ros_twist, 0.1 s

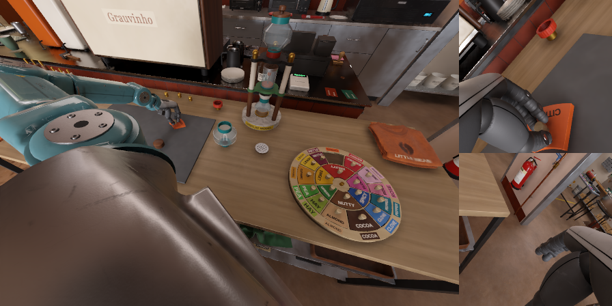R 328 -460 202, 0 0 -100, 94 -34 0, 96, tips 15 -12 123, 21 106 124, 4 106 125. L 268 687 34, 0 0 -100, -89 -46 0, 9, tips 15 -34 124, 24 -59 125, 6 -59 125. Base. Head 52 52. Camera 112 59 524, 39 49 -78, 78 -62 0

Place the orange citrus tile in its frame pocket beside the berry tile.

right_twist: {linear: {x: 0.000, y: 0.000, z: 0.000}, angular: {x: 0.00, y: 0.00, z: 0.00}}
right_gripper: {position: 0.096}
right_thumb: {thumb_x: 0.000, thumb_y: 0.000, thumb_z: 0.000}
right_index: {index_x: 0.000, index_y: 0.000, index_z: 0.000}
right_middle: {middle_x: 0.000, middle_y: 0.000, middle_z: 0.000}
left_twist: {linear: {x: 0.000, y: 0.000, z: 0.004}, angular: {x: 0.00, y: 0.00, z: 0.00}}
left_gripper: {position: 0.000}
left_thumb: {thumb_x: 0.005, thumb_y: -0.010, thumb_z: -0.001}
left_index: {index_x: 0.000, index_y: 0.000, index_z: 0.000}
left_middle: {middle_x: 0.000, middle_y: 0.000, middle_z: 0.000}
cmd_vel: {linear: {x: 0.000, y: 0.000}, angular: {z: 0.00}}
head: {pan: 0.00, tilt: 0.00}
